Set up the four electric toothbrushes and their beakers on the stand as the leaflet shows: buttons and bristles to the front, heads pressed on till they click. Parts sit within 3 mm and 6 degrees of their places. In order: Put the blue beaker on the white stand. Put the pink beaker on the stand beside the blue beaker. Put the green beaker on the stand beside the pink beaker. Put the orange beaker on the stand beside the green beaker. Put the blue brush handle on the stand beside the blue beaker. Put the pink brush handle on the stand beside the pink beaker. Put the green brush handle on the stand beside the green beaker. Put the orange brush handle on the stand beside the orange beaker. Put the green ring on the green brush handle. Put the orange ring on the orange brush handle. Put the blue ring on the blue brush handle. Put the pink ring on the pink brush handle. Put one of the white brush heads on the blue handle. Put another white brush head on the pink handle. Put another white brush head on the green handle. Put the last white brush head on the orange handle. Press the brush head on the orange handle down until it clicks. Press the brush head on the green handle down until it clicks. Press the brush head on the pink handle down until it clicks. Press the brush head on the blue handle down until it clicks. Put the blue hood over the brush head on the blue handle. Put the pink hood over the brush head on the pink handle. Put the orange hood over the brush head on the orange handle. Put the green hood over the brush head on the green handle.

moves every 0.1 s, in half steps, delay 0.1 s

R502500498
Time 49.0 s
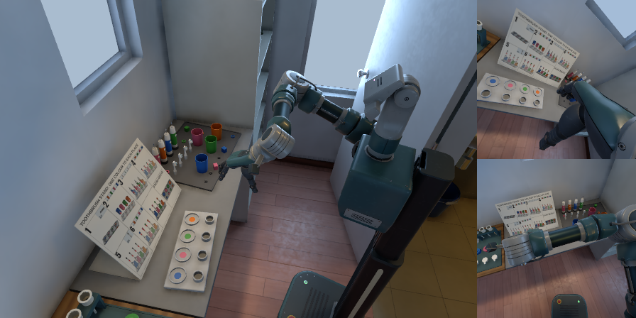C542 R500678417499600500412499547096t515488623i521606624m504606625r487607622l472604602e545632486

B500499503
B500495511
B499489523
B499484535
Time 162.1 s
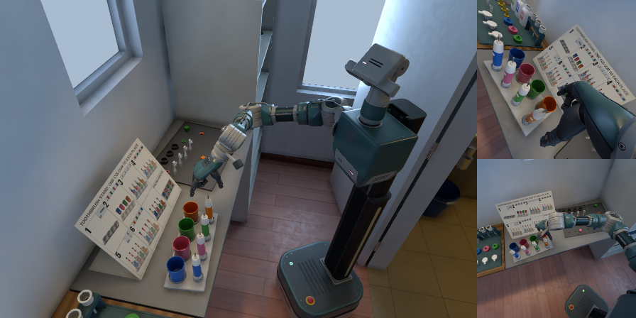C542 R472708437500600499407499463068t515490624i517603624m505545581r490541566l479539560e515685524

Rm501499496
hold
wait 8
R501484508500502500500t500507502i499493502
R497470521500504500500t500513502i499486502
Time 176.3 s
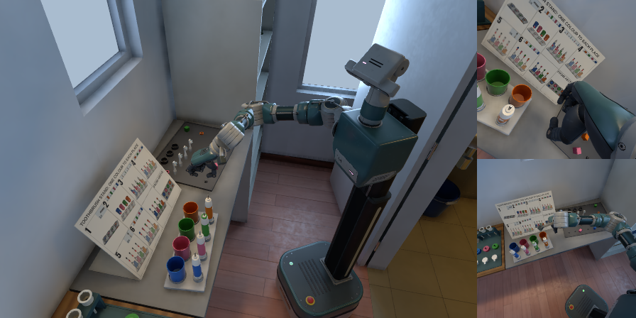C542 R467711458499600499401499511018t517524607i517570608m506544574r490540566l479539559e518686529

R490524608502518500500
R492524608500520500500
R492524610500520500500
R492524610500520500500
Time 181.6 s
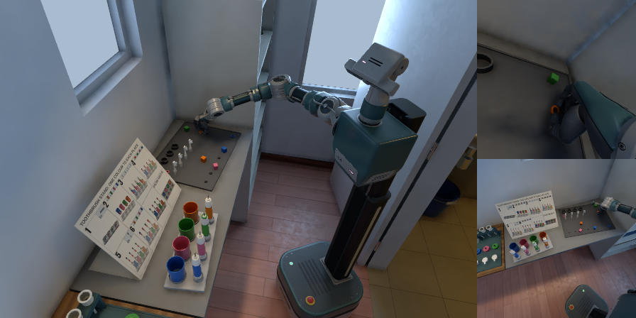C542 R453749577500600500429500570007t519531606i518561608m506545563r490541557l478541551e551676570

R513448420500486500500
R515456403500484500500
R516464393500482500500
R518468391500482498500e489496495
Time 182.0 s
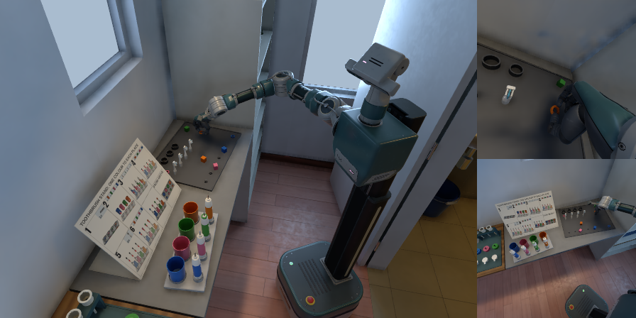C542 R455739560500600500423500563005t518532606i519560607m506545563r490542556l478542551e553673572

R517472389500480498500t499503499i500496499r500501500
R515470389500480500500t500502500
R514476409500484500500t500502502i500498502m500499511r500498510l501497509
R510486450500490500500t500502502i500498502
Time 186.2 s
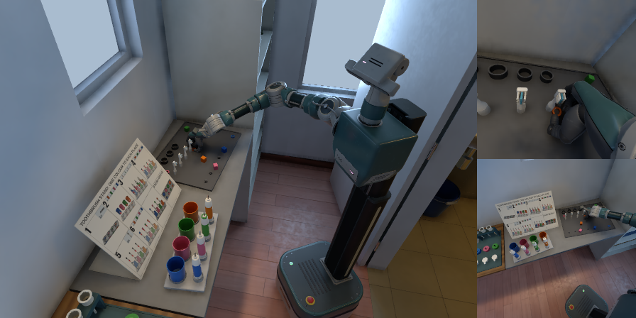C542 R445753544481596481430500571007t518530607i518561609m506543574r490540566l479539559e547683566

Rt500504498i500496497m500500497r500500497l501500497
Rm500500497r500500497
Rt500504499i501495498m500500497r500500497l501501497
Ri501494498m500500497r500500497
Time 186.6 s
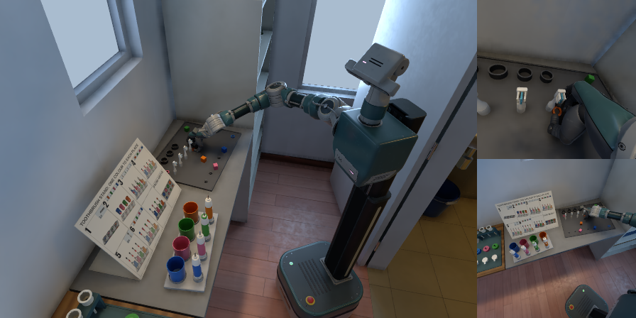C542 R445753544481596481430500571007t518531606i518561608m507543571r490540563l479539557e547683566

Rm500500497r500500497l500500498
Rm500500497r500500497l500500498
hold
Rm500500497r500501497l500501498
hold
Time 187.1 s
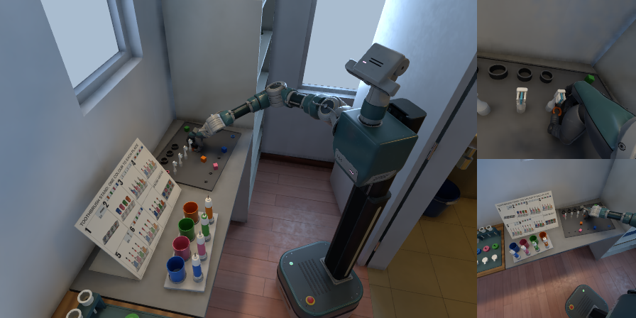C542 R445753544481596481430500571007t518531607i518561608m507543567r490540559l479540554e547683566

R504492503
R509480507m500501498r499501499l500501499
R514462512
R516448512
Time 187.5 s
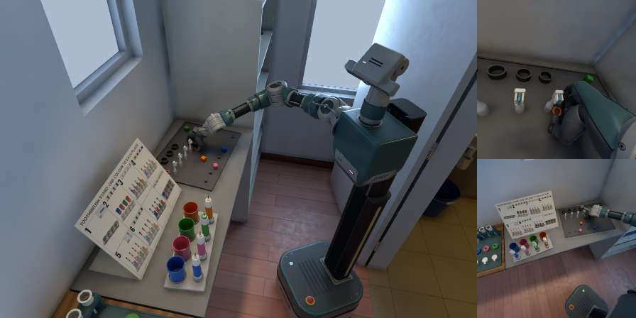C542 R446751545481596481430500571007t518531607i518561608m507544564r490541557l479541552e548682567

R514434512m500501499r500501499l500501499
R509430507
R506436501
R505446491500496500500
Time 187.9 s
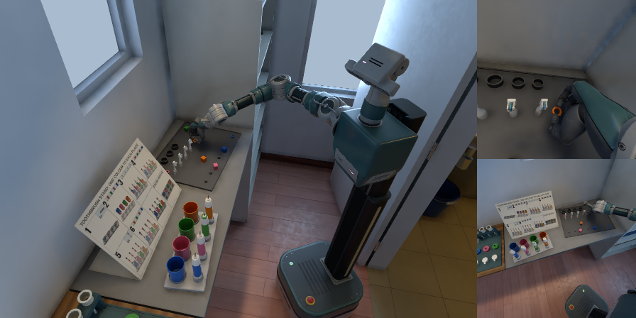C542 R448740547481596482430500571007t518531607i518561608m507545563r490542556l478542551e551676570

R508450473500492500500
R514446452500488500500
R518450425500484500500
R522460406500480500500
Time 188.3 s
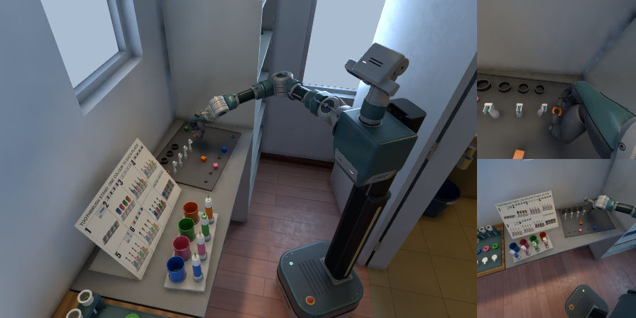C542 R449729542482596480427500568007t518531607i518561608m507545562r490542556l478542551e552673571

R524468394500478500500
R524472394500476500500e480510487
R524474394500476498500e476508485
R524476394500474498500e473514481
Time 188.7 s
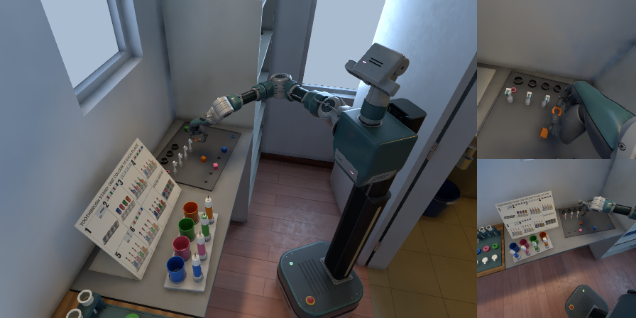C542 R454722522485596478417500556007t518531607i518561608m507545562r490542556l478542551e549674569

R524474394500474500500
R524474394498474500500
R524474392498474500500
R526476392500472500500
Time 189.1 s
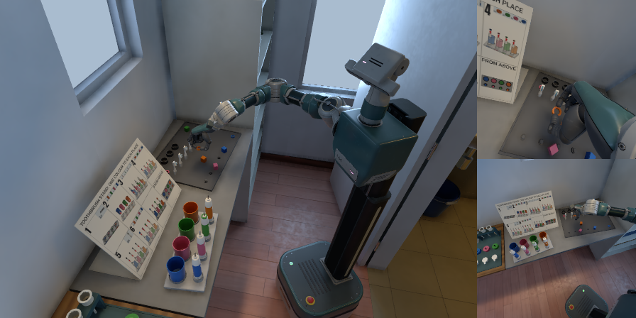C542 R458716501489596476409500541007t518531607i518561608m507545562r490542556l478542551e543678565

R524474394500472500500
R524474394500472500500e456512455
R524474394500474500500
R524474394500474500500
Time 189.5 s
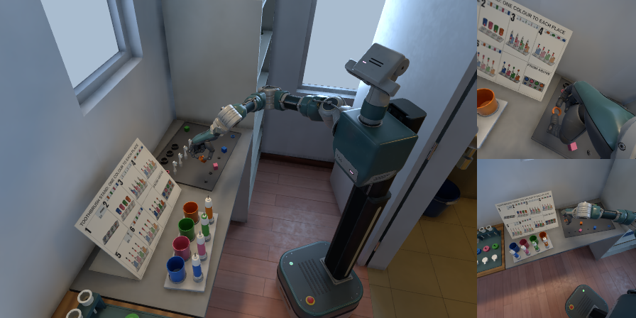C542 R463711479494596474403500522007t518531607i518561608m507545562r490542556l478542551e534682556

R524474392498476500500
R524476394498476500500
R524478396500478500500
R523480402500480500500
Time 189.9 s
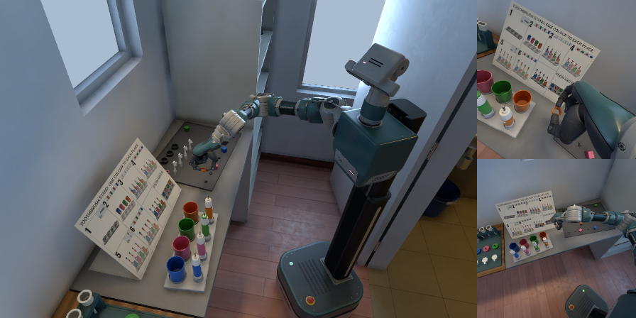C542 R468706457499596473400500505007t518531607i518561608m507545562r490542556l478542551e525685543

R521486413500482500500
R518494425500486500500e475500449
R514508442500490500500
R511516458498492502500
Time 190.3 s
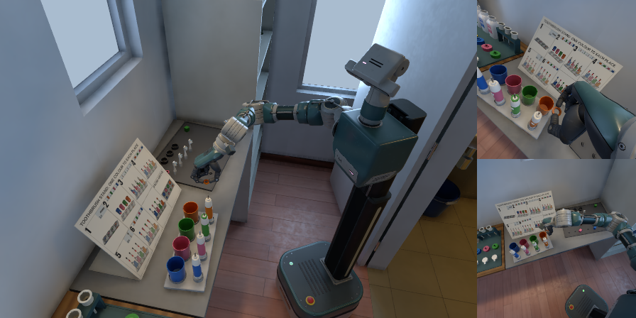C542 R473704437503596474400500491007t518531607i518561608m507545562r490542556l478542551e517686528

R507520475498494502500
R504516487500496500500
R503510496500498500500
R504506497
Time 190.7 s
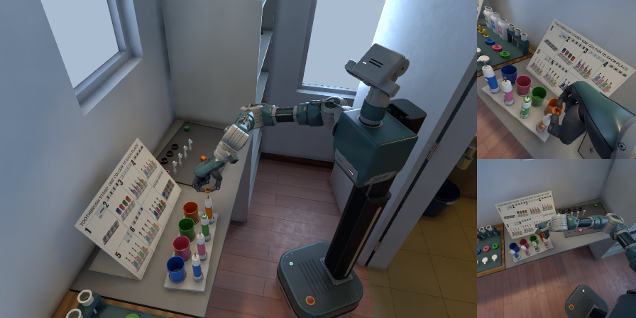C542 R473707433503596474401500488007t518531607i518561608m507545562r490542556l478542551e517688526

hold
hold
hold
R502510498
R504522497
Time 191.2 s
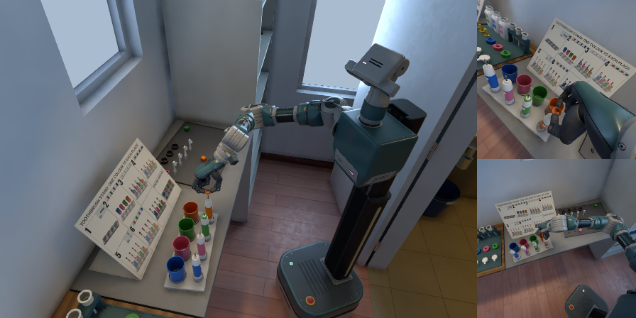C542 R474708433503596473401500487007t518531607i518561608m507545562r490542556l478542551e517688526

R504528497
R504526499
R502526500502500500500
R502522500
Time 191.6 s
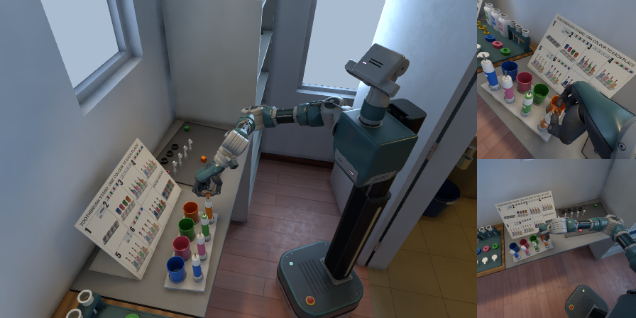C542 R474713433503596473401500487007t518531607i518561608m507545562r490542556l478542551e518691527

R502516498
R504512497
R504510497
R504506497
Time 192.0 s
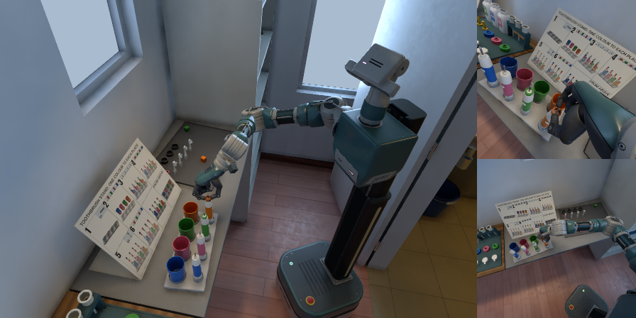C542 R474717433503597474401500487007t518531607i518561608m507545562r490542556l478542551e519692527

hold
R502500500
hold
hold
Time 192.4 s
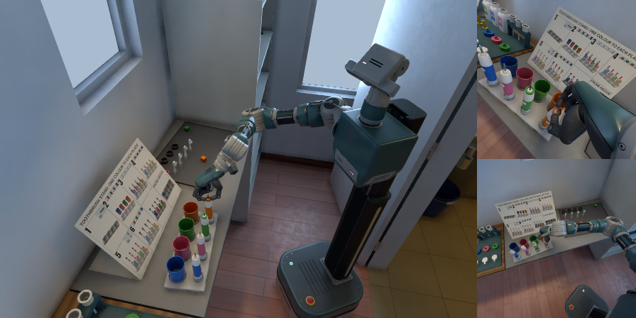C542 R474718433503597474401500487007t518531607i518561608m507545562r490542556l478542551e519693527

hold
Rt500503498i500496498
Rt500501499i500499499
Rt500499500i500501500
Rt500498500i500501500
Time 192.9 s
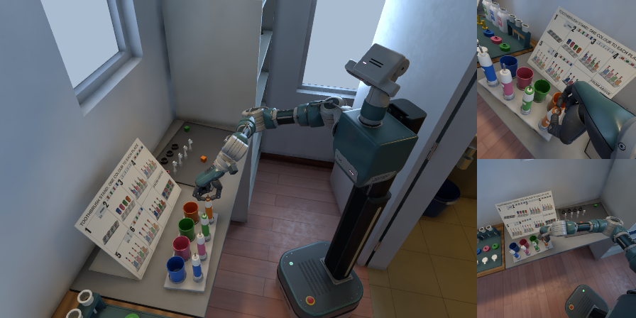C542 R474718433503597474401500487007t518531607i518561608m507545562r490542556l478542551e519693527

Rt500497501i500502500
Rt500497501i500502500
Rt500496500i500504500m500500501
Rt499499499m500499505r500498503l500499501
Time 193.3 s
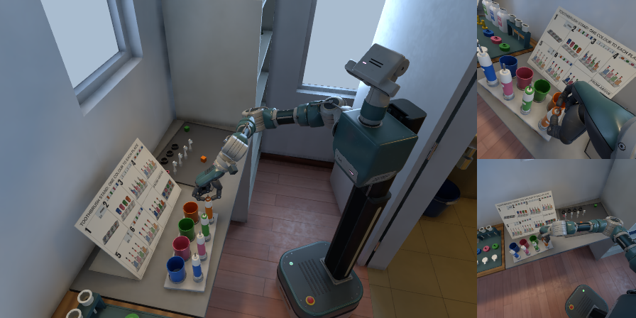C542 R474718433503597474401500487012t518528607i518564608m507545562r490542556l478542551e519693527

Rm500499506r500498506l500498503
Rm500500506l501498506
R504496497t500498500i499503499m500500506l501499503
R504482499t500497500m500499505r500500502l501498503
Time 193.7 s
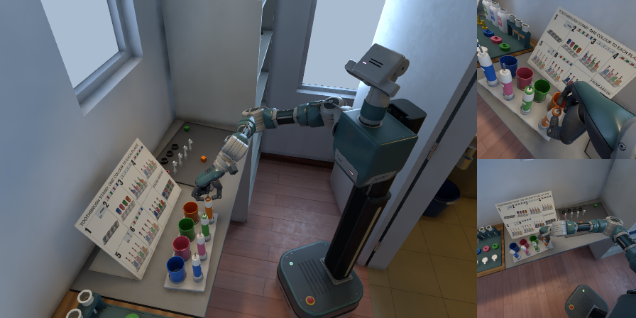C542 R474718433503597474401500487014t517527606i518567608m507544569r490540561l478540554e519693527

R505468505500502500500r500500502l501499503
R507470523500506500500i500501500m500500502r500500502
R510486547502508500500r500500502l500500502
R515502571504512499500r500500502e524488559
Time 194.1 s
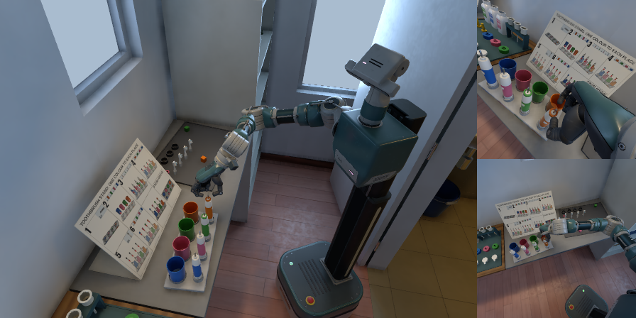C542 R474713436503596474401500490018t517524606i517570607m507544574r490540564l479539558e520691530

R518514588504518501500l500500501e534486570
R519520598506522501500
R520522604506524499500
R520522604506524499500
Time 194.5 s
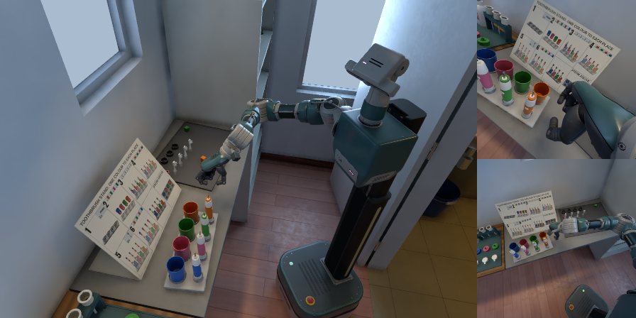C542 R477716455499597477400500503018t517524606i517570608m507544574r490540566l479539559e528688546

R522524606506526499500
R520522606508528499500
R520522606508528497500
R520524604508528497500
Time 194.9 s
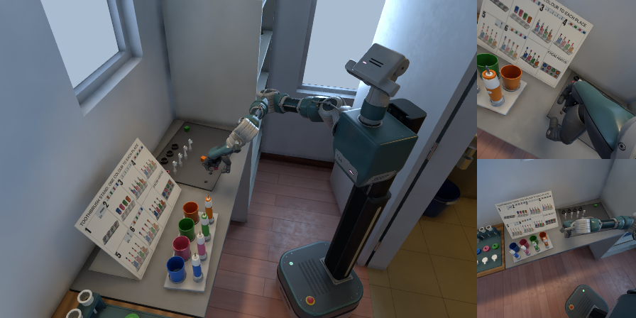C542 R480721474496598480402500519018t517524606i517570608m507544574r490540566l479539559e536685557

R520524606506530497500
R520522606506530497500
R520520606508530497500
R520522604508530497500
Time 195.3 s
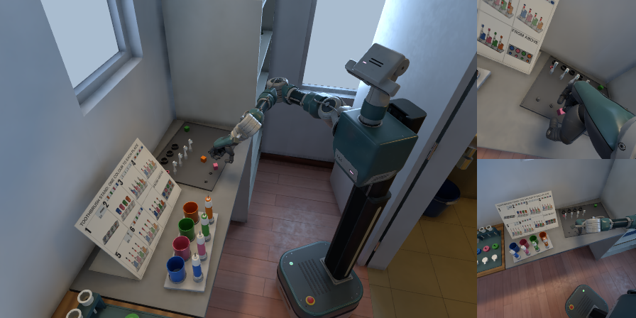C542 R483726497494599485408501539018t517524606i517570608m507544574r490540566l479539559e548677568

R520522604508530497500
R520522606506530497500
R518522607505530495500
R518522607505528495500
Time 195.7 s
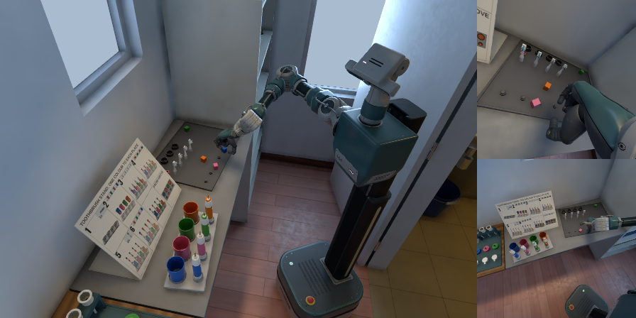C542 R487731519494599491418500557018t517524606i517570608m507544574r490540566l479539559e559666575

R518522607505528495500
R518520607506528497500
R520522606505526495500
R518522605503524496500e527470504
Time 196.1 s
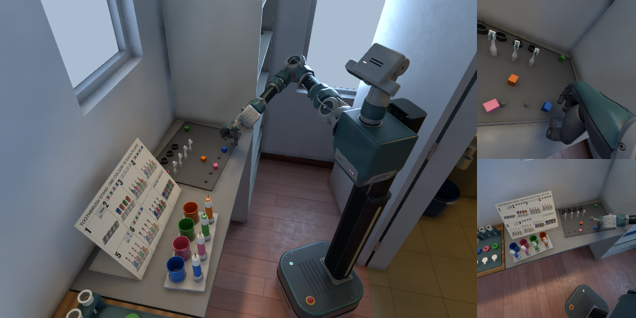C542 R490736541496600495431501573018t517524606i517570608m507544574r490540566l479539559e567655578

R517520599504522497500
R516518587504520497500
R516518575504516497500
R512518559502512498500
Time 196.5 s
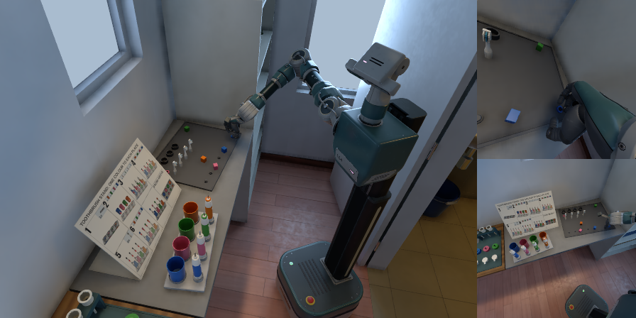C542 R493740562498600498443501582018t517524606i517570608m507544574r490540566l479539559e571649579

R508516543502510500500
R506514527
R504512516502504500500
R503508508
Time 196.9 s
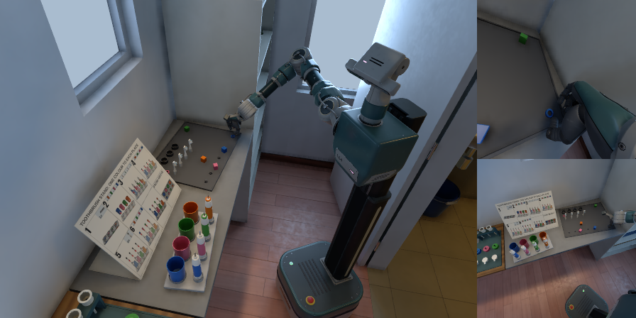C542 R494744572499600499449500586018t517524606i517570608m507544574r490540566l479539559e572648579

R502506502
R502502498
hold
hold
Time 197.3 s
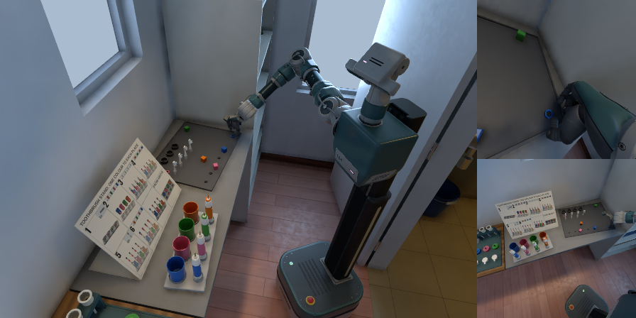C542 R495746573499600500450500587018t517524606i517570608m507544574r490540566l479539559e571649579

hold
R501508496500502498500
R501516496
R501524496
R502524498t500503500i500497500
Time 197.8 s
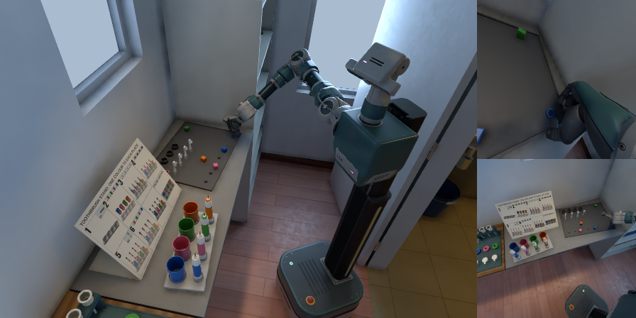C542 R495747573500600499451501587018t517524606i517570608m507544574r490540566l479539559e570650578

R502524498t500505500i500495500
R502520498
R502512500i500495500
R502504500t500502500i500495500
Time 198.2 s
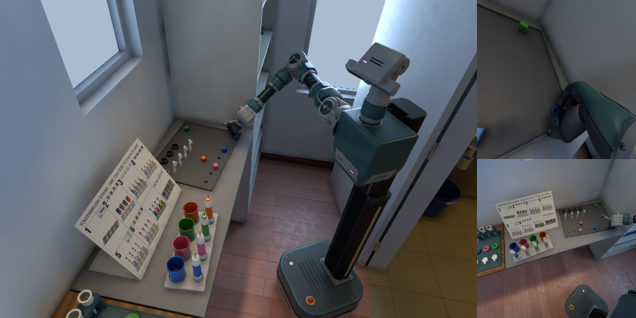C542 R494752572500600499451501587012t517528607i517566608m507544574r490540566l479539559e568653578

Rt500502500i500495500
Rt500503500i500495500
Rt500500499i500499499
Rt501502498i501498498m500500498r500500498l500501499
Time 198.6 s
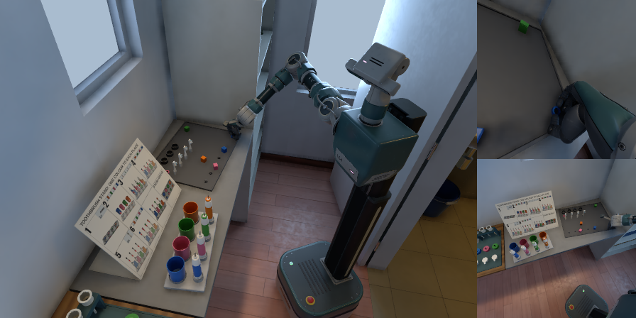C542 R494753573500600500451500587008t517530607i518561608m507544574r490540566l479539559e568653578

Rt501503498i501497498m500500497r500500497l501500497
Rm500500497r500500497l501500497
Rt500503499i500495499m500500497r500500497l501500497
Rm500500497r500500497
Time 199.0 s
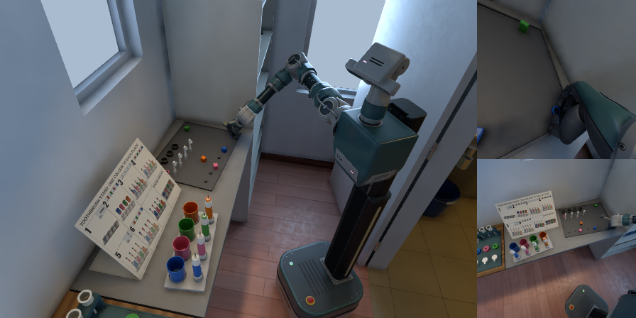C542 R495753573500600499451501587007t518531606i518561607m507544571r490540563l479539557e568653578

Ri501494498m500500497r500500497l500500498
hold
Rm500500497r500501497l500501498
hold
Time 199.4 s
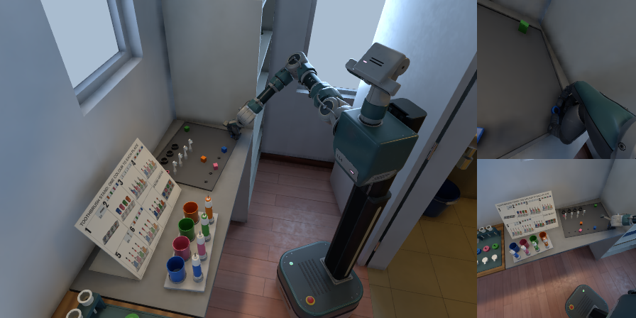C542 R495753573500600499451501587007t518531607i518561608m507544568r490540560l479539554e568653578

R502496498m500500497r500501498l500501498
R502482498500498500500
R501462494m500501497r500501498l500501499
R499438478500494500500
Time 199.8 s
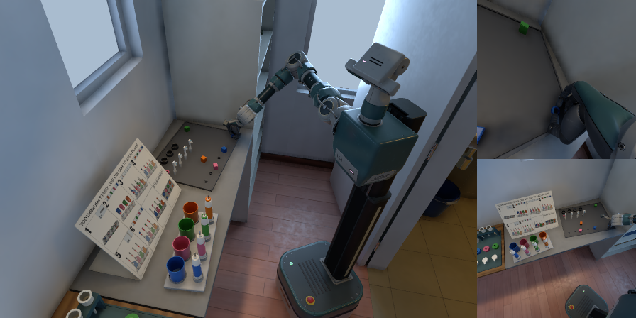C542 R494751573500600499450501587007t518531607i518561608m507544564r490541557l479541552e569653578

R496428456500490500500
R493430432500488500500r499501499l500501499
R490440411500486500500
R486452397500484500500
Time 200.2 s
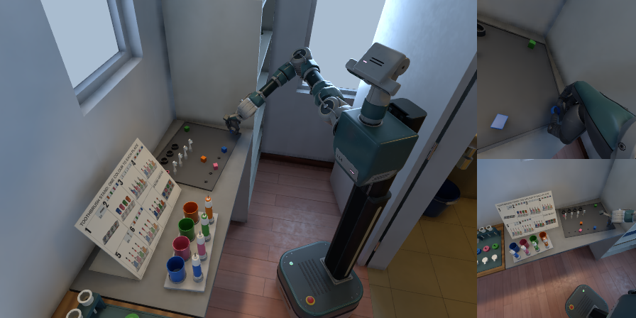C542 R493737563500600499445501583007t518531607i518561608m507545563r490542556l478542551e572648579

R485464391500482500500
R487472389500482500500
R487474389500482500500
R485474389500482500500
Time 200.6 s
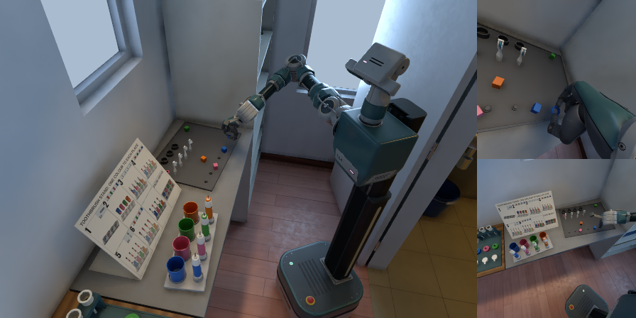C542 R490729538500600500434500575007t518531607i518561608m507545563r490543556l478542551e563659577

R485476389500482500500
R485476387500482500500
R487476387500480500500
R487476387500480500500e428562447
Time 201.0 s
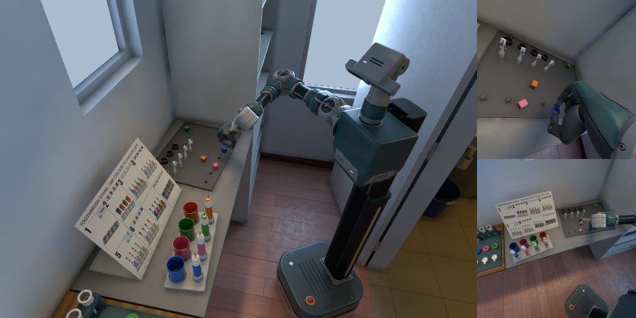C542 R487725518500600500426500567007t518531607i518561608m507545563r490543556l478542551e553671572

R487476389500480500500
R485476389500480500500
R487476389500480500500
R487476389500480500500
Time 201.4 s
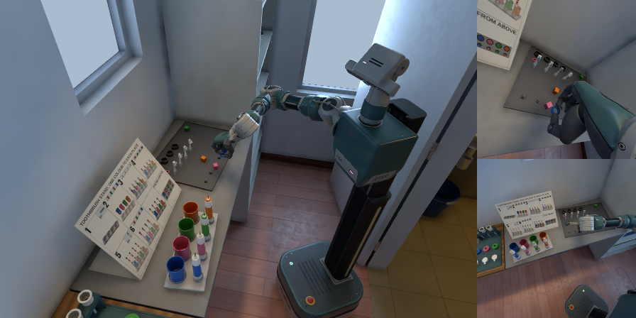C542 R484720495500600500417500556007t518531607i518561608m507545563r490543556l478542551e538683559

R487476389498478500500e439518421
R485476389498478500500e440488425
R487476389500480502500e440464427
R487476389500480502500e444450429
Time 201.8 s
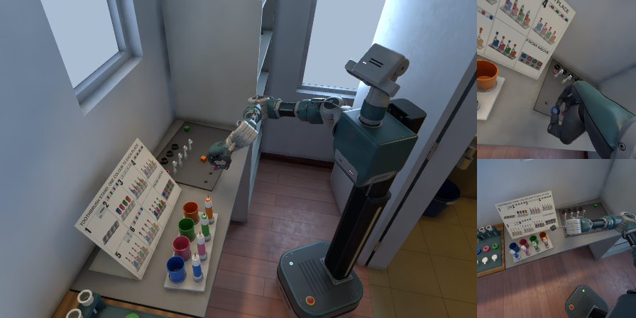C542 R481715472500600500410501543007t518531607i518561608m507545563r490543556l478542551e525687542

R487476389498480500500e450446426
R487474389498480500500e457460423
R487474389498480500500e465476416
R487476389500478500500e472488411
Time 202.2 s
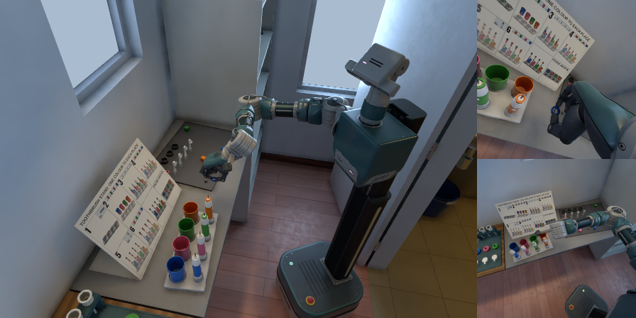C542 R478710449500600500404500530007t518531607i518561608m507545563r490543556l478542551e514677526

R485476389500480500500e476484412
R487474389498480502500
R487474389498480502500
R487474389498482502500
